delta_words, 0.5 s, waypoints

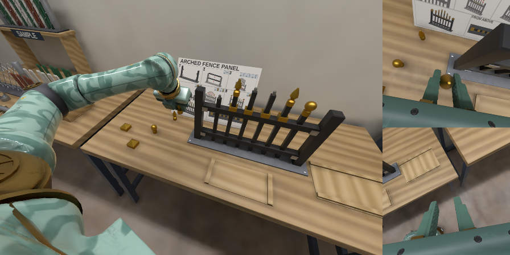R 548 156 -108, 29 86 41, 82 0 -58, 28. L -42 341 465, 17 87 47, 94 0 -35, 21. Base. Head 35 44. Camera 550, 0 69 72, 100 0 0

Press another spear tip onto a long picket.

R right 0 tipaway 0 L right 166 up 94 near 60 tipaway 0 close 21 B500500500
